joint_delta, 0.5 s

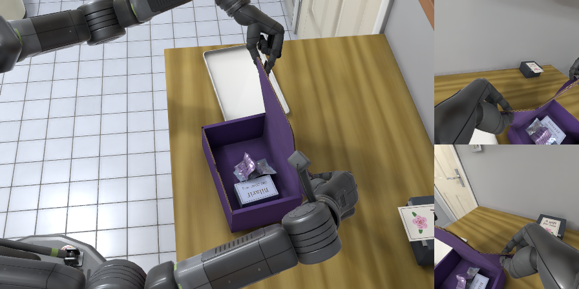R joints 88 9 -39 37 83 -69 9, 714 -20 191, -25 66 -71, 94 35 -1, 0, tips 15 40 122, 17 52 123, 7 45 63, -10 42 56, -22 42 51. L joints 67 43 -25 75 82 -72 28, 650 267 193, 0 -71 -71, -100 0 0, 0, tips 14 -37 123, 17 -48 124, 6 -44 64, -10 -41 57, -21 -41 52. Torso joints 187. Base. Camera 521 -550 1013, 2 60 -80, 100 -3 0

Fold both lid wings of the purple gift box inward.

R420607422812338592887500t505521491i504480490m500500500r500501500l501499500 L442545492654343562764501t505475489i505523487m500499498r499497499l500500500 B500500500
